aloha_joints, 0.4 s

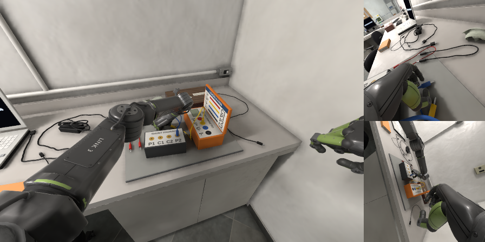R joints 47 46 2 132 -90 94 161, 386 -199 1191, 47 12 -87, 26 93 27, 14, tips 17 27 106, 17 68 108, 6 44 74, -10 40 66, -21 39 60. L joints 84 15 -104 36 -114 99 -32, 626 323 926, 21 14 -97, 50 -86 -2, 12, tips 17 -28 107, 18 -66 107, 6 -43 74, -10 -40 66, -21 -39 59. Torso joints 458. Base. Camera 105 27 1439, 74 26 -63, 33 -94 0
[1.464, 0.261, -1.818, 0.633, -1.990, 1.728, -0.567, 0.12, 0.017, -0.028, 0.107, 0.018, -0.066, 0.107, 0.006, -0.043, 0.074, -0.010, -0.040, 0.066, -0.021, -0.039, 0.059, 0.816, 0.811, 0.036, 2.303, -1.564, 1.642, 2.806, 0.14, 0.017, 0.027, 0.106, 0.017, 0.068, 0.108, 0.006, 0.044, 0.074, -0.010, 0.040, 0.066, -0.021, 0.039, 0.060, 0.458, 0.000, 0.000, 0.000]

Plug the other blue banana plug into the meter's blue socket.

[1.450, 0.268, -1.821, 0.639, -1.994, 1.714, -0.557, 0.12, 0.017, -0.028, 0.107, 0.017, -0.066, 0.108, 0.006, -0.043, 0.074, -0.010, -0.040, 0.067, -0.021, -0.039, 0.058, 0.816, 0.811, 0.037, 2.303, -1.564, 1.642, 2.805, 0.15, 0.017, 0.026, 0.107, 0.017, 0.067, 0.107, 0.006, 0.044, 0.073, -0.010, 0.040, 0.065, -0.021, 0.039, 0.060, 0.458, 0.000, 0.000, 0.000]
